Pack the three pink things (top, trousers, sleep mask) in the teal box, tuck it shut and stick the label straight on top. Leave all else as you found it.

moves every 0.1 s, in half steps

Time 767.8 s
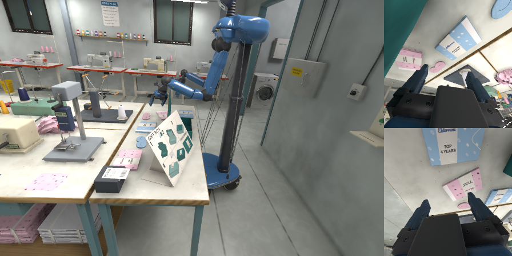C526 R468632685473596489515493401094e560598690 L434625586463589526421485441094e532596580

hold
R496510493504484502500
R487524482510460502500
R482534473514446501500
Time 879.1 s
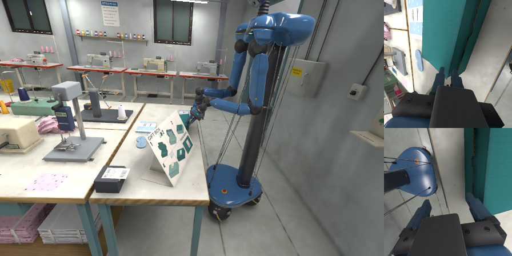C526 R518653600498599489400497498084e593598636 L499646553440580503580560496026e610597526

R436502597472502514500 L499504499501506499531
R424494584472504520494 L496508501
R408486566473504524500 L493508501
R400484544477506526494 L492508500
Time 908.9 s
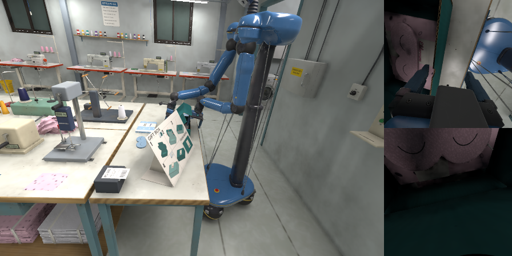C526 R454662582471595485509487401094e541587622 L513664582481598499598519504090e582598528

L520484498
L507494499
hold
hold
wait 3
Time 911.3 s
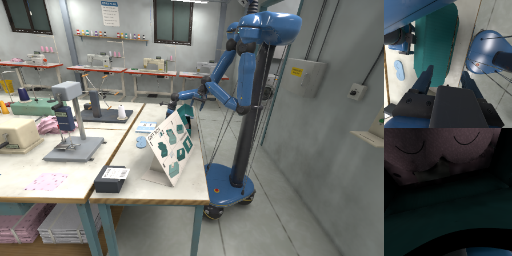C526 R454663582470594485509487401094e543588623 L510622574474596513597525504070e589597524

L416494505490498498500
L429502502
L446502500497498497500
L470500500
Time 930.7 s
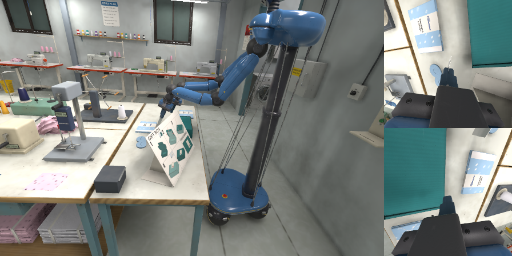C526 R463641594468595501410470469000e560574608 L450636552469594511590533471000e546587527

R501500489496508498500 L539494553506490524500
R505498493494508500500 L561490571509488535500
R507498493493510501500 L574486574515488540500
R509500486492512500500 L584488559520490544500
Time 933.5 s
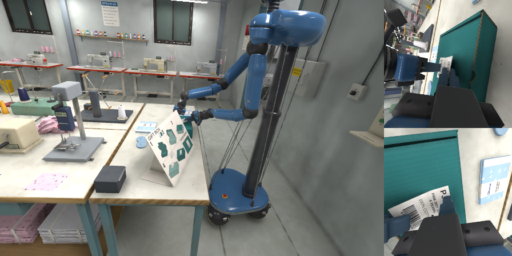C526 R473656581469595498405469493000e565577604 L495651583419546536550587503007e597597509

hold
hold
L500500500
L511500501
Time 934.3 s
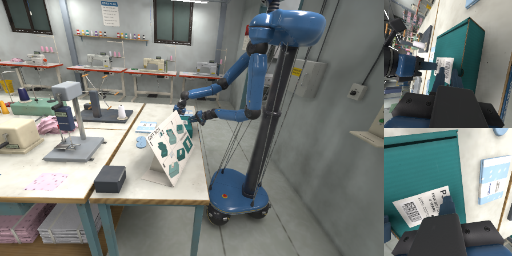C526 R473656581469595498405469493000e565577604 L505651583419546536550586503018e600596504

R520482501 L562476474500500500512
R534484502 L554466455
R548498503 L543460443501500501540
R540512502 L530458441501500501540
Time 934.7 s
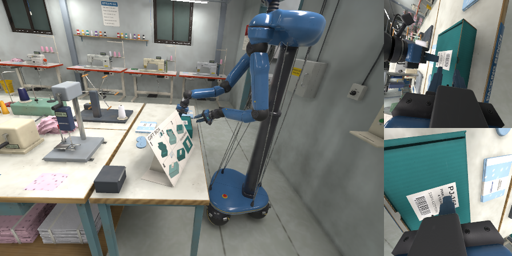C526 R479654581469595498405469493000e574584606 L515646576419546536550586503028e607592491

R520518501 L519460446
R504514502 L506474468
R501506501
R507490502
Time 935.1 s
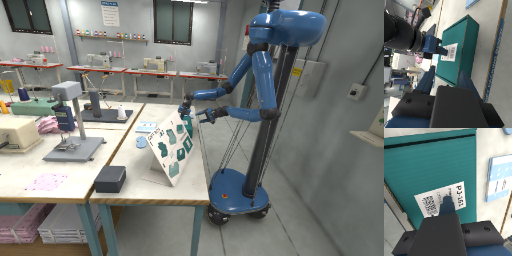C526 R483656582469595498405469493000e576585606 L519639567419545537550587504060e614589485

R515480502 L499500501
R534484502
R549498504
R540512502
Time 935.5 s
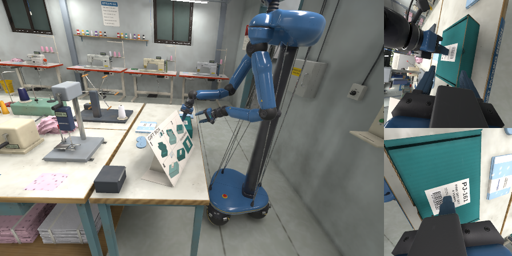C526 R490654582469595498405469493000e584589608 L519639567419545537550587504060e614589485

R517520501
R504514502
R500502500
R500480500
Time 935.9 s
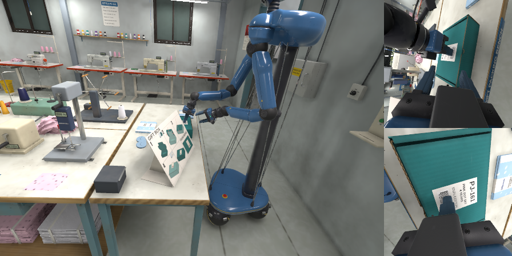C526 R492657582469595498405469493000e586590608 L519639567419545537550587504060e614589485

R503456503500500500540
R512436519
R522426539500500500540
R531426558500500500540
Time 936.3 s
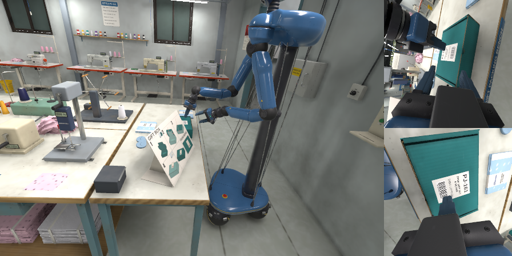C526 R495644587469595498405469493006e589592611 L519639567419545537550587504060e614589485

R533436561500500500540
R522462539501500499540
R508488515501500499540
R500498503500500500531
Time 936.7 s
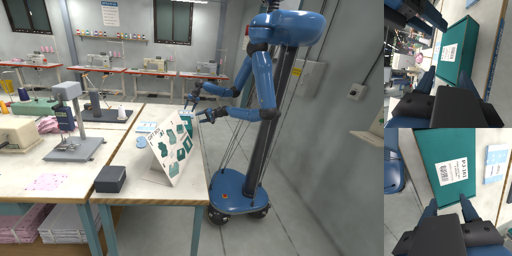C526 R500635596469595498405469493064e594594614 L519639567419545537550587504060e614589485

R499500499
hold
hold
hold
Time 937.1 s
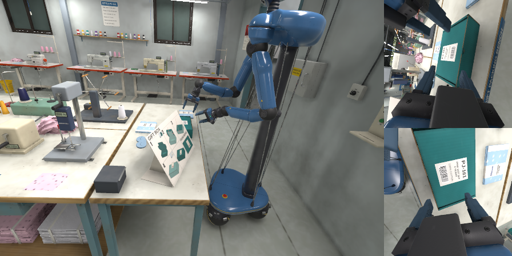C526 R499635595469595498405469493080e594594614 L519639567419545537550587504060e614589485

hold
hold
R500500500
hold
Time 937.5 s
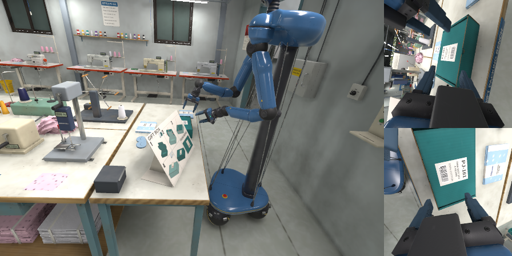C526 R499635595469595498405469493080e594594614 L519639567419545537550587504060e614589485

hold
hold
hold
hold
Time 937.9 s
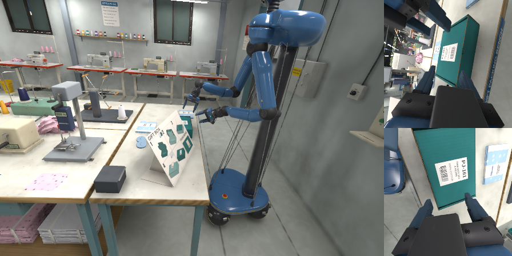C526 R499635595469595498405469493080e594594614 L519639567419545537550587504060e614589485

done
